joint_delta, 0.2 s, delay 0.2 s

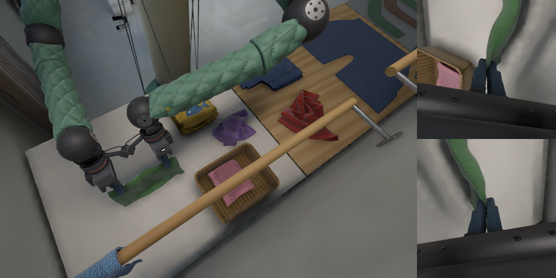R joints 31 15 -34 83 31 -74 -91, 889 -74 119, 37 26 -89, 77 46 45, 5. L joints 61 28 -92 93 36 -80 14, 804 66 116, 40 20 -90, -77 -45 -44, 5. Torso joints 935. Base. Camera 1031 163 798, -42 6 -91, 4 100 5

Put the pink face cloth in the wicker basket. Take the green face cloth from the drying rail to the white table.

R449522510532496573491495 L482484470509421482554495
